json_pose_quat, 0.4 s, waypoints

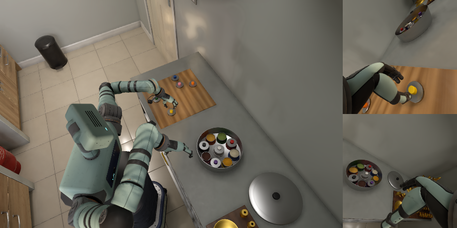R 404 21 368, 0 0 -100, 100 0 0, 81, tips 13 -10 103, 18 89 104, 3 90 105. L 305 468 71, 0 0 -100, -100 8 0, 35, tips 13 -16 104, 18 -63 106, 3 -63 105. Base. Camera 489 -365 1232, -12 55 -82, 99 8 -9
{"right": {"position": [0.404, 0.021, 0.368], "rotation": [0.001, 0.706, 0.708, -0.002], "gripper": 0.081, "thumb": [0.013, -0.010, 0.103], "index": [0.018, 0.089, 0.104], "middle": [0.003, 0.090, 0.105]}, "left": {"position": [0.305, 0.468, 0.071], "rotation": [0.001, 0.679, -0.734, 0.002], "gripper": 0.035, "thumb": [0.013, -0.016, 0.104], "index": [0.018, -0.063, 0.106], "middle": [0.003, -0.063, 0.105]}, "base": [0.000, 0.000, 0.000]}

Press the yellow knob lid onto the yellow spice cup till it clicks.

{"right": {"position": [0.404, 0.021, 0.367]}, "left": {"position": [0.306, 0.469, 0.058], "rotation": [0.001, 0.679, -0.734, -0.001], "gripper": 0.034, "thumb": [0.013, -0.017, 0.104], "index": [0.018, -0.061, 0.106], "middle": [0.003, -0.062, 0.105]}}
